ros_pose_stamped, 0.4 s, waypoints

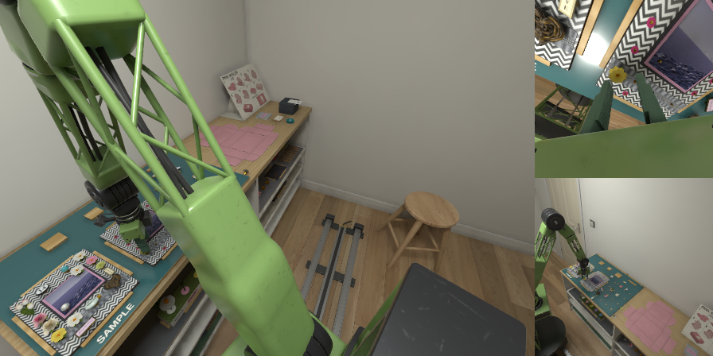R 567 70 54, 0 0 -100, 91 -42 0, 37. Base. Camera -3 131 671, 52 -58 -63, -74 -67 0
pose: {position: {x: 0.5674, y: 0.0696, z: 0.0538}, orientation: {x: 0.842, y: 0.539, z: 0.000, w: 0.002}}
gripper: {position: 0.0373}
base: {forward: 0.0000, left: 0.0000, turn_left: 0.000}

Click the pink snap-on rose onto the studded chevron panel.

pose: {position: {x: 0.5992, y: -0.0151, z: 0.0575}, orientation: {x: 0.712, y: 0.702, z: 0.001, w: -0.001}}
gripper: {position: 0.0433}
base: {forward: -0.0001, left: 0.0005, turn_left: 0.000}
